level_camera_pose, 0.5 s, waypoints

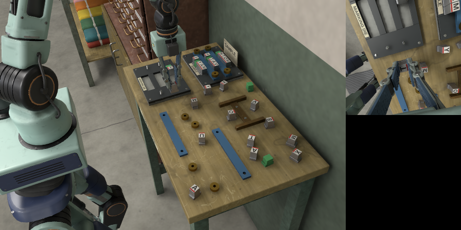R -62 669 890, -1 100 0, 95 1 32, 20. Base. Camera 1622, -6 68 73, 100 9 0
R484667473499600500595501532020 B500500500

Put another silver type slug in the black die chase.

R484667479500600500557500582015
